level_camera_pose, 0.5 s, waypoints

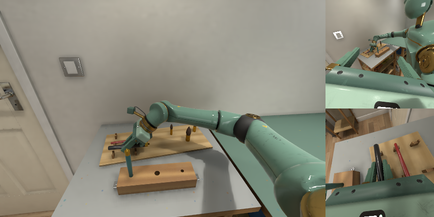R -152 381 407, -71 69 -14, -15 5 99, 18. L -380 89 -151, 62 9 78, 72 35 -60, 110. Base. Head -38 27. Camera 1254, 0 46 89, 100 0 0
R462595352429569486485505599018 L405522212562509578572535440110 B500500500 E500500

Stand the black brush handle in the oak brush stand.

R471584347429570488539553576000
